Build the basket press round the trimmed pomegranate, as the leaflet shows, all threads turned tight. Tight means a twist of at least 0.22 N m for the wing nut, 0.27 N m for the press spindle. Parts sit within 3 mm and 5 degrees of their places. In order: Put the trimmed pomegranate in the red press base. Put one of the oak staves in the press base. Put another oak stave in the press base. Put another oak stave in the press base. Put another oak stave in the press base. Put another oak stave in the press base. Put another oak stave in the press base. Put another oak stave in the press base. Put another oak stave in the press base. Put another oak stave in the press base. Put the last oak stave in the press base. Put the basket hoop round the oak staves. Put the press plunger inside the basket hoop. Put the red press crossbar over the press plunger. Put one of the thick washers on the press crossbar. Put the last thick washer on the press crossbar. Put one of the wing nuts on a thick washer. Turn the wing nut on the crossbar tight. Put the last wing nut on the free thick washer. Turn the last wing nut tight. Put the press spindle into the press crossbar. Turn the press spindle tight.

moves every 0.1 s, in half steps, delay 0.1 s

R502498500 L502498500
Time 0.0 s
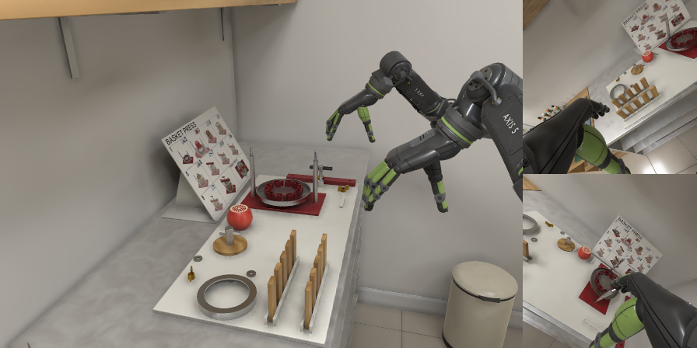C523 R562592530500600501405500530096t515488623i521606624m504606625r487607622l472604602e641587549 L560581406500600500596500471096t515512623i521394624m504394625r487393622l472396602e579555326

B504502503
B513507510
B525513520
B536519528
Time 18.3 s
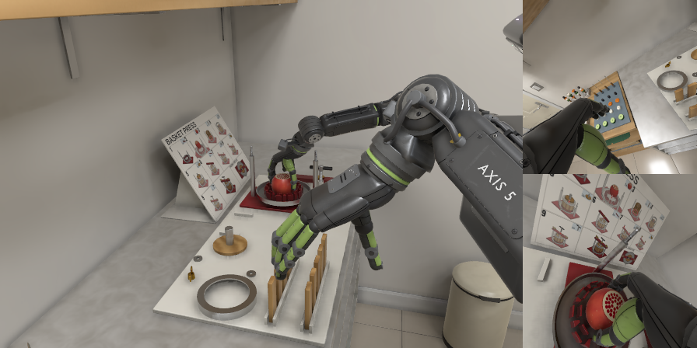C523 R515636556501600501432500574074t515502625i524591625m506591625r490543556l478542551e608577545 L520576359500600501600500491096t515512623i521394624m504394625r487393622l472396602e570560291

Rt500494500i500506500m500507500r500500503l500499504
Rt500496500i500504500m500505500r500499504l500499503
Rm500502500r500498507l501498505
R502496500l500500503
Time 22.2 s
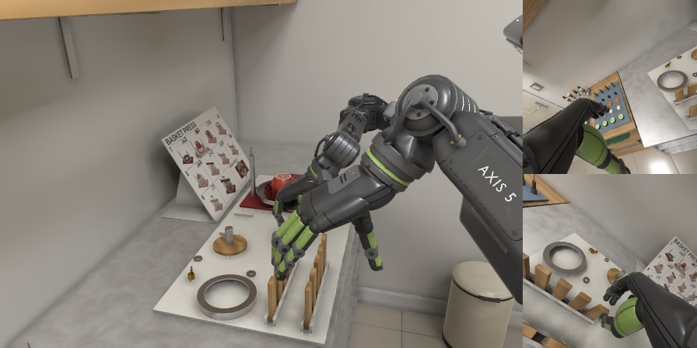C523 R516625465500600501405500531022t515528624i524565625m506565625r490540566l479539560e571574527 L520576359500600501600500491096t515512623i521394624m504394625r487393622l472396602e570560291

R500530502e497506496
R502526502i500495500m500495500e500512498
R502518502t500504500i500495500m500495500e500512500
Ri500495500m500495500
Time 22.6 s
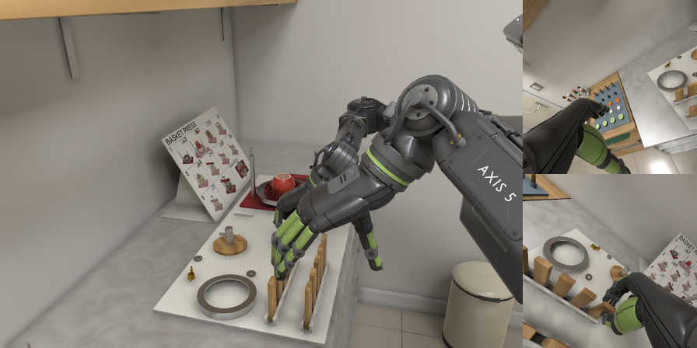C523 R515631465500600501405500531012t515533624i524560625m506560625r490540566l479539560e571576527 L520576359500600501600500491096t515512623i521394624m504394625r487393622l472396602e570560291

Rt500503500i500495500m500495500
Rt500499500i500495500m500499500
Rt500505498i500499499m500498498
Rt501512496i499497498m500496497r500500498l500501498
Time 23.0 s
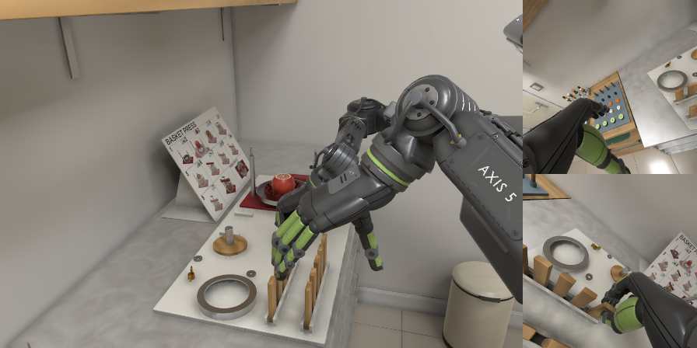C523 R515632465500600501405500531008t515533625i524556626m506556626r490540566l479539560e571576527 L520576359500600501600500491096t515512623i521394624m504394625r487393622l472396602e570560291

Rt502518494i498495497m499493496r500500497l501500497
Ri498493497l501500497
R502494502m499492497r500500497l501500497
R502482502i499492497m500492497r500500497
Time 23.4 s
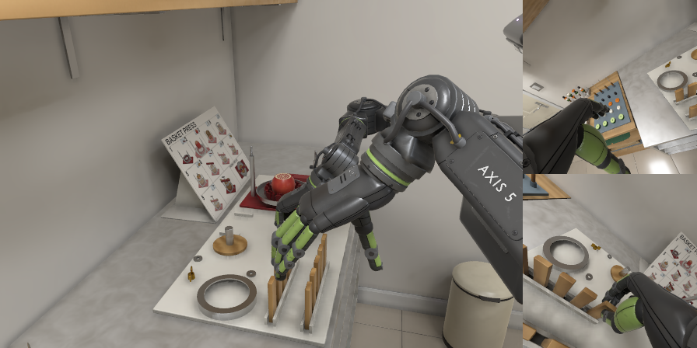C523 R515632465500600501405500531005t515536624i523557625m506556625r490540563l479539557e571576527 L520576359500600501600500491096t515512623i521394624m504394625r487393622l472396602e570560291

R502466502r500500497l500500498
R502448508500506500500r500500497l500500498
R502438522502512500500
R498436553502518500500r500501497l500501498
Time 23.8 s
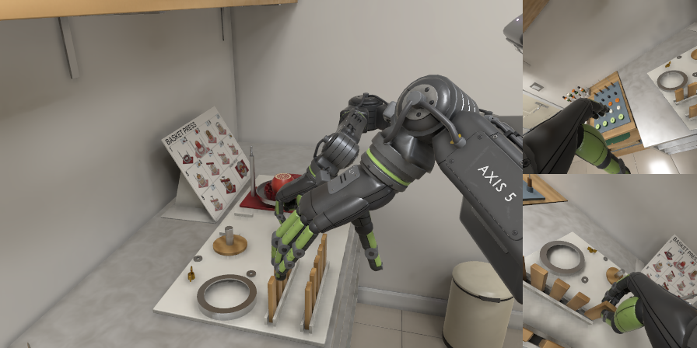C523 R515623466500600501406500533005t515536624i524557625m506556625r491540559l479539554e571573527 L520576359500600501600500491096t515512623i521394624m504394625r487393622l472396602e570560291

R498440582500522500500e545476534
R498448600500526500500e554476536
R497458607500528500500r499501499l500501499
R495466609500528500500
